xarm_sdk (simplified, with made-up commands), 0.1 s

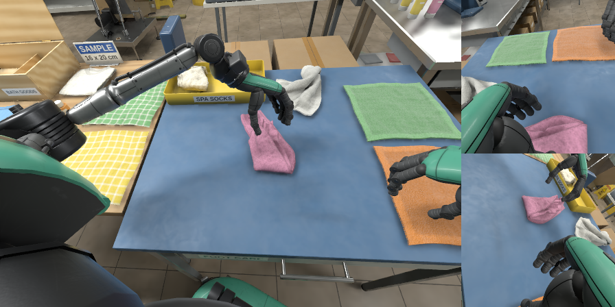R 428 -148 907, -1 0 -100, 34 94 -1, 47, tips 15 16 125, 21 78 125, 4 78 126, -12 78 122, -28 80 109. L 502 146 904, -26 -31 -92, -78 63 0, 62, tips 15 -9 124, 21 -85 125, 4 -85 125, -12 -86 121, -28 -88 109. Base. Head 29 45. Camera 148 39 1271, 51 34 -79, 47 -88 -7
right.set_servo_cartesian([427.8, -148.4, 907.0, -179.7, -0.2, 159.9])
right.set_gripper_position(417)
right.move_thumb(15.3, 15.6, 124.7)
right.move_index(21.0, 77.7, 125.3)
right.move_middle(3.7, 77.7, 125.5)
right.move_ring(-12.3, 78.1, 121.6)
right.move_little(-27.6, 80.5, 109.2)
left.set_servo_cartesian([502.2, 146.0, 903.9, 179.9, -23.8, -129.1])
left.set_gripper_position(546)
left.move_thumb(15.3, -8.6, 124.3)
left.move_index(21.0, -85.4, 125.1)
left.move_middle(4.0, -85.1, 125.0)
left.move_ring(-12.2, -85.5, 121.4)
left.move_little(-27.5, -88.1, 109.0)
base.move(0.0, 0.0, 0.0)
head.move(28.5, 44.8)

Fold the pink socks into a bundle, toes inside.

right.set_servo_cartesian([427.9, -148.5, 907.0, -179.6, -0.2, 159.9])
right.set_gripper_position(421)
right.move_thumb(15.4, 15.6, 124.7)
right.move_index(20.8, 78.1, 125.0)
right.move_ring(-12.2, 77.5, 121.4)
right.move_little(-27.6, 80.2, 109.4)
left.set_servo_cartesian([493.4, 142.2, 906.7, 180.0, -19.5, -122.7])
left.move_thumb(15.4, -8.4, 124.3)
left.move_index(21.0, -85.6, 125.1)
left.move_middle(4.1, -85.3, 125.0)
left.move_ring(-12.2, -85.7, 121.5)
base.move(0.0, 0.1, 0.0)
